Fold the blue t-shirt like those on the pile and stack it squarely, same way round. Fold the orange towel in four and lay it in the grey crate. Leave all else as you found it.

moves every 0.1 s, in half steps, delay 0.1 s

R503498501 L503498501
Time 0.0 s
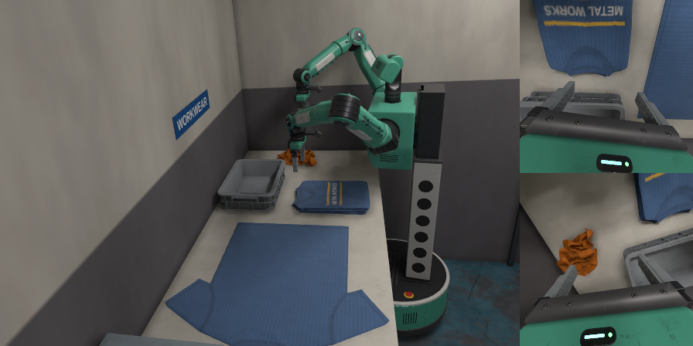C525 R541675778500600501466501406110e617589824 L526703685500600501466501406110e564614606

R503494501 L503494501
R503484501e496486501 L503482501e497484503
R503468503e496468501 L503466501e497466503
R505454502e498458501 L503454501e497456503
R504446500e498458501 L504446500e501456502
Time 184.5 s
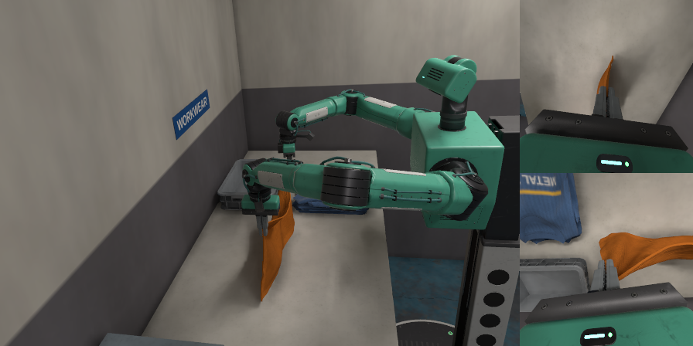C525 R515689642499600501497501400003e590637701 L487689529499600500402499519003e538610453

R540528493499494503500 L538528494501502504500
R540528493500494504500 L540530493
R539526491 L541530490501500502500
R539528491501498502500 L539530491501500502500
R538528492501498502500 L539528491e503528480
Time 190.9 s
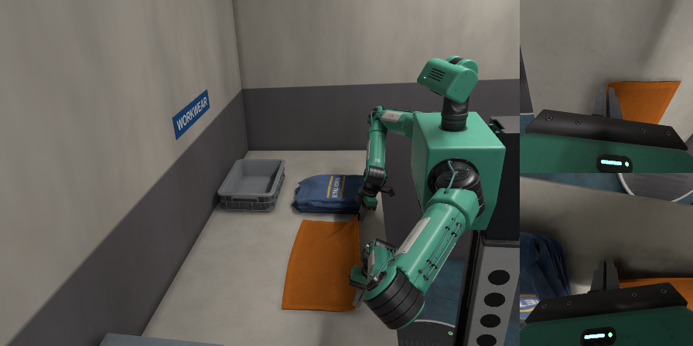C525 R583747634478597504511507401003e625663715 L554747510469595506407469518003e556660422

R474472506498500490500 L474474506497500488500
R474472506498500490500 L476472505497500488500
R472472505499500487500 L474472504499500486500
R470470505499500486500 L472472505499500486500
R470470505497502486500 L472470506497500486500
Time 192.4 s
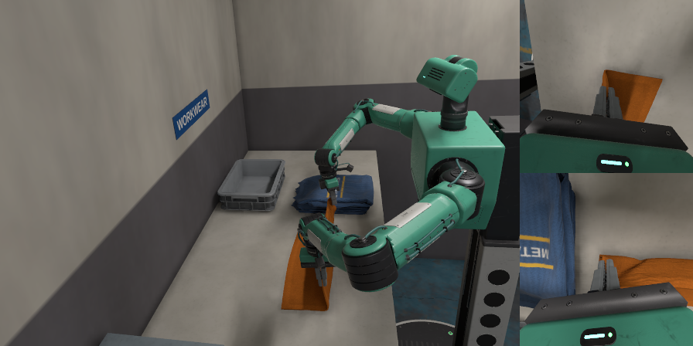C525 R556729640518598497508495400003e606652710 L528729515513599498403513519003e544644431

R466510507497500486500 L467508504496500484500
R466514507497502486500e460502479 L469512503496500484500
R466518507497502486500e459506477 L470518505498500484500e471508537
R466522507497500486500 L470522505497500482500
R469526508497500486500 L468522506496500484500
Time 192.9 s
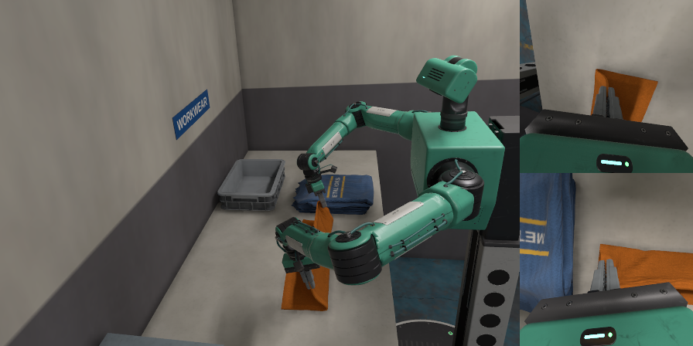C525 R546733641531595494507491401003e596654705 L519734517529596495406530519003e538646440

R469526508499500486500 L470524505496500484500
R468526506497500486500 L472524505497500486500
R470528505497500488500 L472526505497500486500
R472528506497502488500 L474526504497500486500
R472526506497502488500 L474524506499500486500
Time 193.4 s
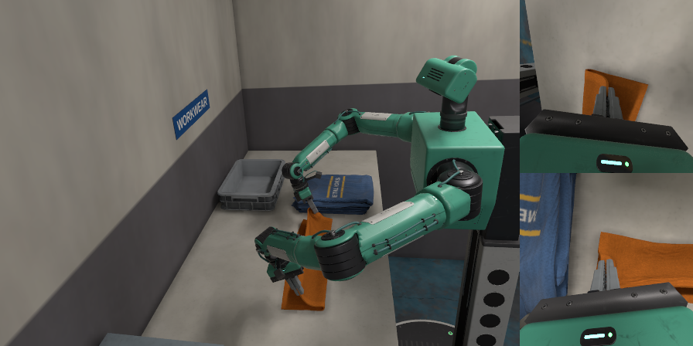C525 R536742644545589491504488401003e587660698 L510742519543590491412544518003e532652451

R472526506498500490500 L475524503497500486500
R474526504498500490500 L477524502497500488500
R476524505498500490500 L478522504497500488500
R480520504499500492500 L480520504498500490500
R490512502498502494500 L490512502
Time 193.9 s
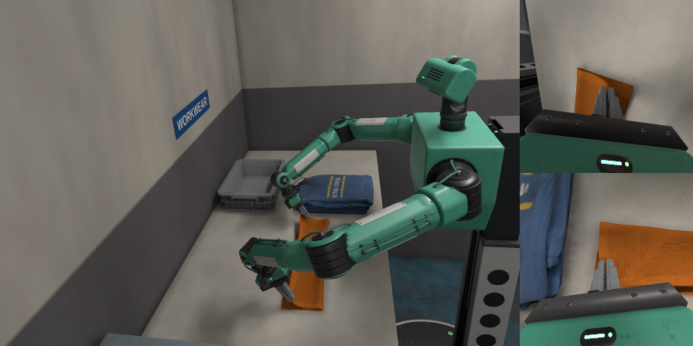C525 R530748645553584490503486401003e579665690 L503748520553584490417554517003e528659461

L498502501499500498500
hold
hold
hold
hold
R502498499500500500511 L502498499500500500510
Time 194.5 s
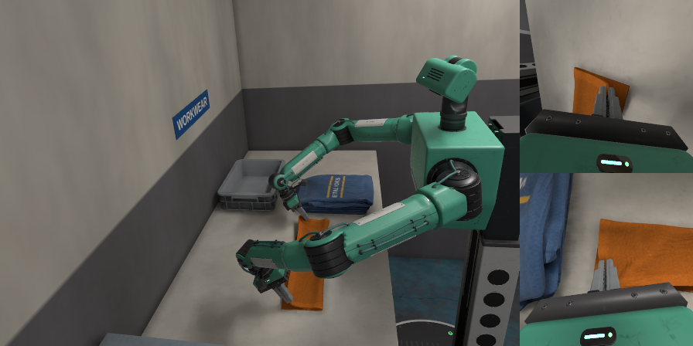C525 R529749645553584489502486401003e578666689 L503749520553584490418554516003e528660462

R502498499
hold
R500498500
hold
L502498499
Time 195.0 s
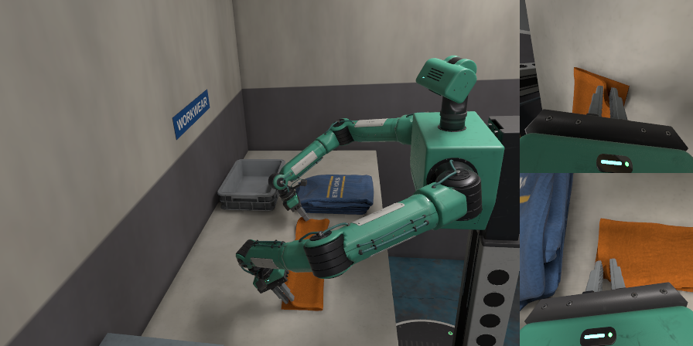C525 R529749645553584489502486401014e578666689 L503749520553584490418554516013e528660462

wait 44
R502496499500500500513 L502496499500500500514
R500494500 L500494500e495494510
R498490501 L496490501
R493482503 L492482501
R486474503 L488474503
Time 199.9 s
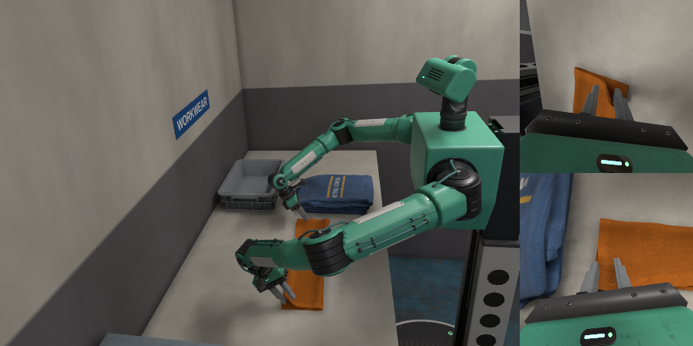C525 R528748645553584489502486401027e578665689 L502747520553584489418554516027e528658462

R482466503 L482466503
R480462504 L480464504
R487462505501502504500 L486470503497488503500
R495462504504504509503 L493480503494476507503
R503458507504504511500 L498482501495470509500
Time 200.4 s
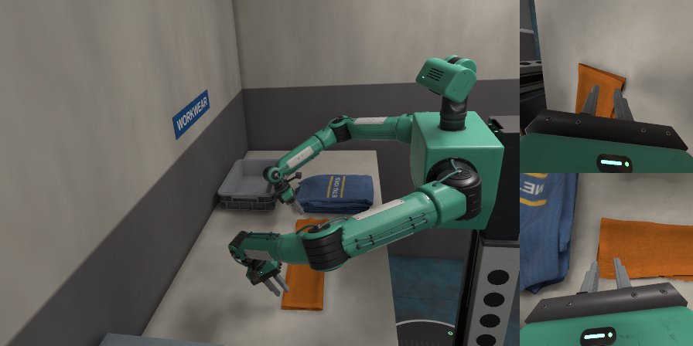C525 R523739646551585489501486401027e577660690 L497740521553585492416553510027e527655462

R506454510504504511500e515468522 L501482502495470509500e507484484
R511452513504506511500 L499482503495468509500
R517454517504506511500 L499480503495468509500
R525456520503506512500 L500478500495470509500
R530456523502504510504 L504478499495470509503
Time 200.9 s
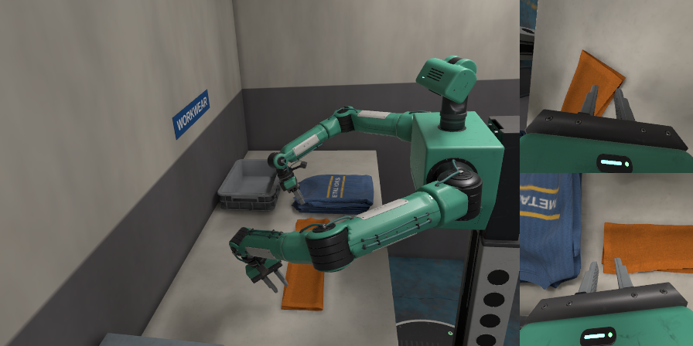C525 R526727650541591491498491400030e586652698 L496735522546589502413546482030e530650455

R538458526504504509500 L506478498495470509500
R543462526504506511500 L507478497495468509500
R550468528504506511500 L514482497495468509500e513482473
R552472529504504509500 L517486495495470509500e512480476
R553476531504504509500 L519492495495470509500
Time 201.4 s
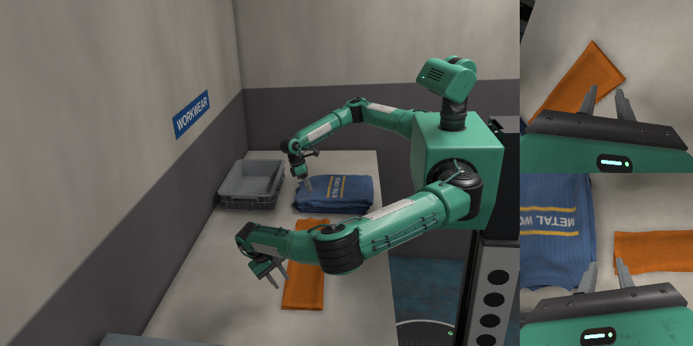C525 R537717658531595492494494400034e603647709 L498730521537592509419537455033e534645447

R555480530504506509504 L521498494495470509503
R557484529504506511500 L522504491495470509500
R557486529503504512500 L520504492495470509500
R557488529502504510500 L521506494494468507500
R557490529504506509500 L519508495494468507500
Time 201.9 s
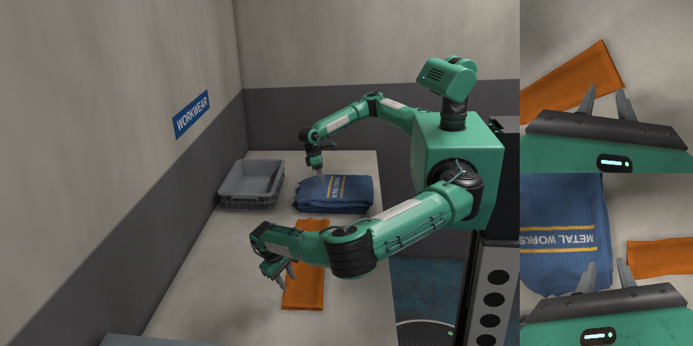C525 R552712666520598494490496401038e624645716 L504730520526596514433528431036e539644439

R554492528504506511500 L517508495495470509500e511488485
R551492527504506511504 L517508493495470509504
R551494525504504509500 L517508493495470509500
R548494524504504509500 L515508494495470509500
R545496521504506511500 L515508494495470509500
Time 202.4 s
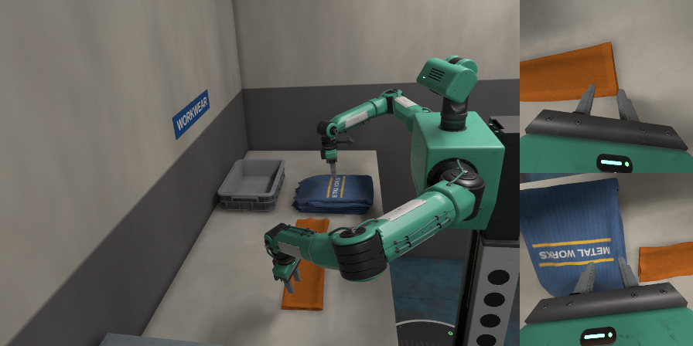C525 R566711674510599497485498401042e646645719 L508733518514598515454520413040e542642434

R542498520504506511500 L513508495495468509500
R538498520504504509500 L511508496495468509500
R533498517504504509503 L510506494495470509503
R521498509503504507500 L507504495496482506500
hold
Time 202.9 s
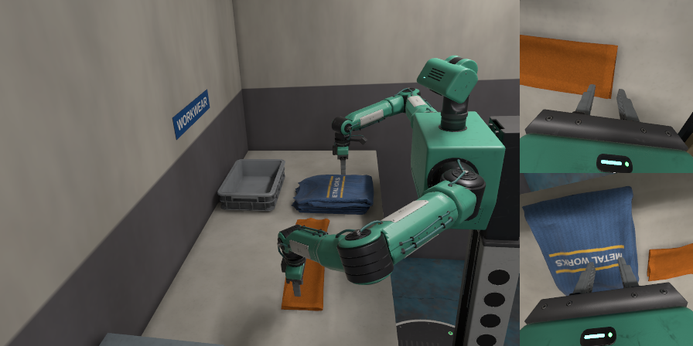C525 R576711679500600500481500402045e662646717 L511735517503599512480512403043e544641432

hold
R500500500
hold
hold
hold
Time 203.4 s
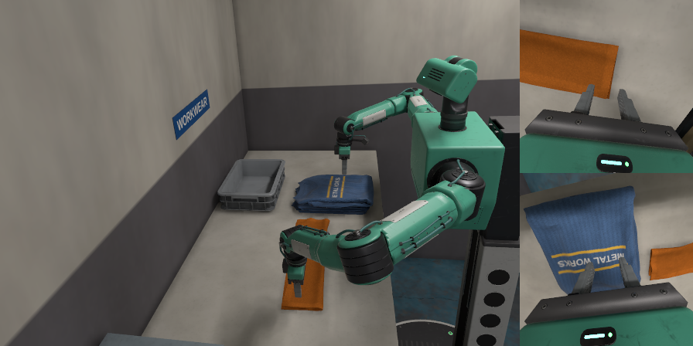C525 R576711680500600500480500402045e662646717 L511735517502599512480512403043e544642432

hold
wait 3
L503498497
L504498494 B501499500
L504500494 B502498500
L503500492 B502497500
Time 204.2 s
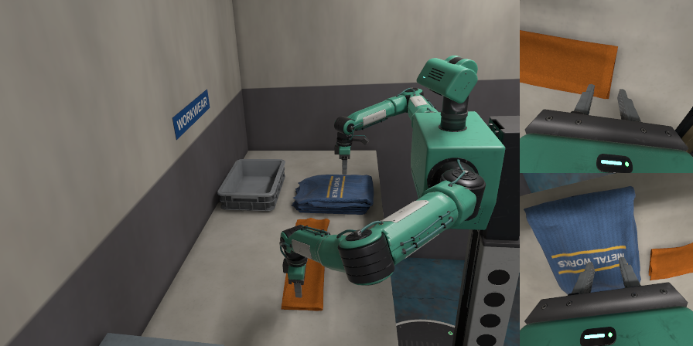C525 R576710680500600500480500402045e662646718 L511735517502599512480512403043e544642432

L505500491 B502496500
L506498489e503492497 B503495500
L508498486e506494493 B504494500
L507498484 B505493500
L510500481 B505493501
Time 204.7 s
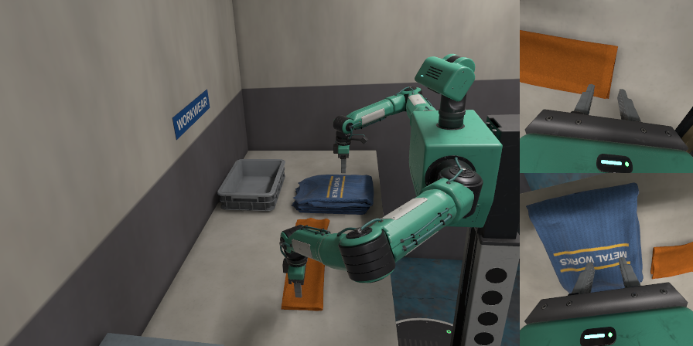C525 R575711683500600500480500402045e660646721 L511736517502599512480512403043e545641433

L510496481 B506492501
L511498479 B506491500
L511498479 B506491500
L511498479 B507490500
L511498474 B508489500
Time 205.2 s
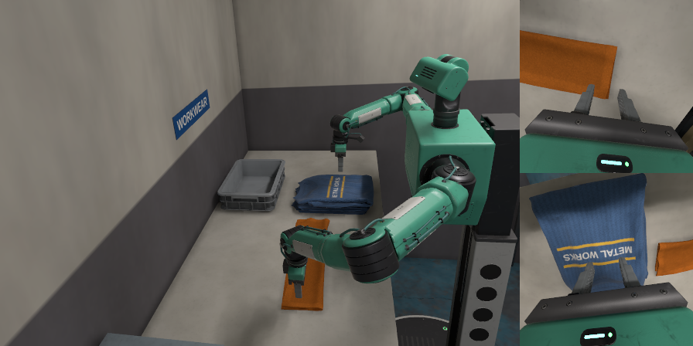C525 R573711688500600500480500402045e658646727 L511735517502599512480512403043e547641434

L511500472 B508489500
L512500472 B508489500
L514498471 B508488500
L514498471 B509487500
L514498471 B509487500
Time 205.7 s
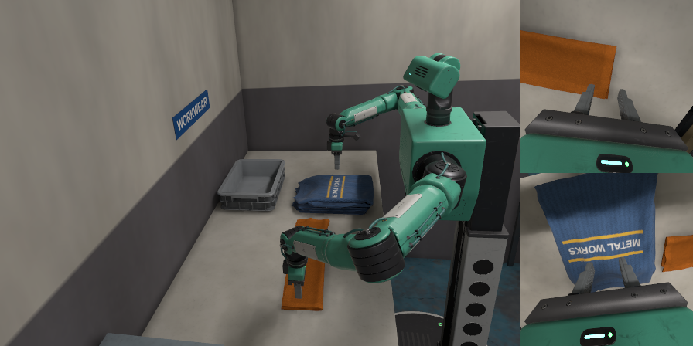C525 R569711695500600500480500402045e655646734 L511735516502599512480512403043e551642435

L514500469 B509486501
L515500468e525494482 B509486501
L515498468e524498484 B510486500
L515498468e529502480 B510487500
L515500466 B510486500
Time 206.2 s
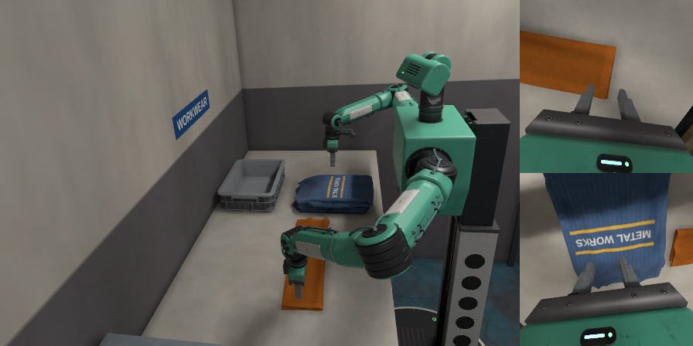C525 R566711703500600500481500402045e651646742 L511735516502599512480512403043e556642437

L515500466 B509486500
L515498468 B509486500
L516498470 B510486500
L515498468 B510486500
L514500469 B509487501
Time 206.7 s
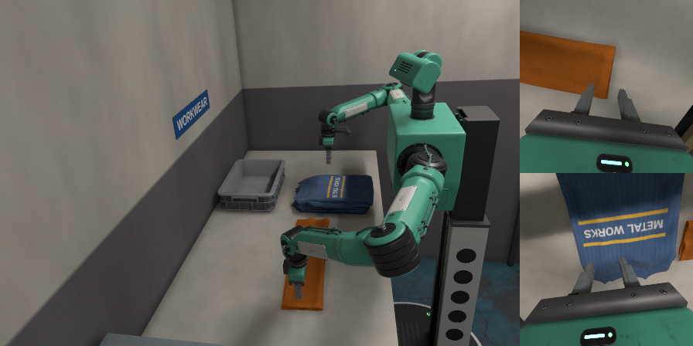C525 R562710712500600500481500402045e647646751 L511735516502599512480512403043e561644440

L514500469 B509487501
L514498471 B509487500
L512498472 B509488500
L513498473 B508488500
L513500473 B508489500
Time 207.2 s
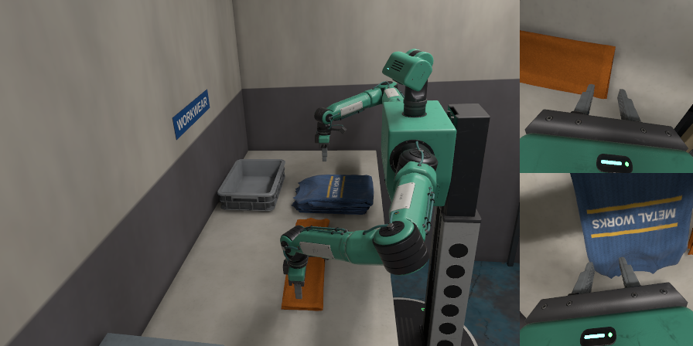C525 R558711720500600500481500402045e643646759 L511735515502599512480512403043e567645444

L514500475 B507489500
L512498476 B507490500
L511498479 B507490500
L510498481 B506491500
L508500482 B505492501
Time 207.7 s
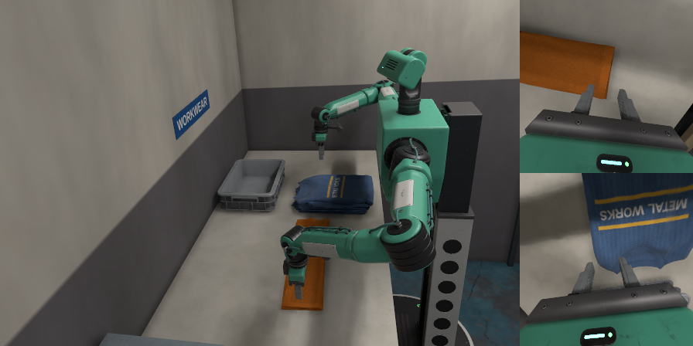C525 R556710726500600500481500402045e641646765 L511735515502599512481512403043e572646448

L508498482 B505493501
L508498482 B505493500
L508500486 B504494500
L507500491 B504495500
L507498491 B503496500
